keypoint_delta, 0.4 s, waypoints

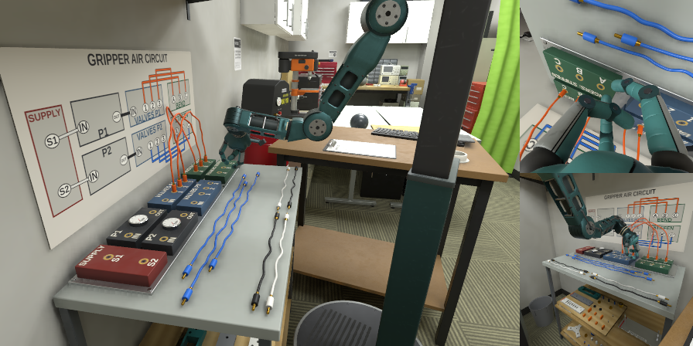R -107 394 1133, -25 91 33, -45 20 -87, 27, tips 0 30 106, 16 9 152, -15 9 153. Base. Camera 1350, 0 36 93, 100 0 0

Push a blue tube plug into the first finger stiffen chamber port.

R514531507522466548555494559t500500500i500500500m500500500 B500500500
